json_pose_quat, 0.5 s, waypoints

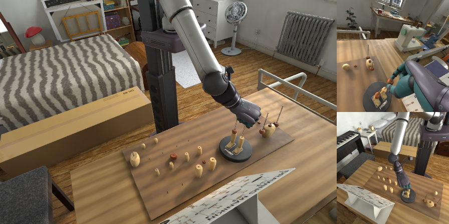R 586 -227 198, -9 27 -96, 94 34 0, 7, tips 15 31 124, 15 62 125, 7 45 63, -10 42 56, -22 42 51. Base. Camera 764 -793 721, -55 53 -64, 74 67 -8
{"arm": {"position": [0.586, -0.227, 0.198], "rotation": [0.116, -0.568, -0.811, -0.083], "gripper": 0.007, "thumb": [0.015, 0.031, 0.124], "index": [0.015, 0.062, 0.125], "middle": [0.007, 0.045, 0.063], "ring": [-0.010, 0.042, 0.056], "little": [-0.022, 0.042, 0.051]}, "base": [0.000, 0.000, 0.000]}

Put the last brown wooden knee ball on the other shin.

{"arm": {"position": [0.586, -0.227, 0.126], "gripper": 0.000, "thumb": [0.017, 0.042, 0.121], "index": [0.017, 0.052, 0.122], "middle": [0.006, 0.045, 0.062], "ring": [-0.010, 0.043, 0.056], "little": [-0.021, 0.041, 0.051]}}
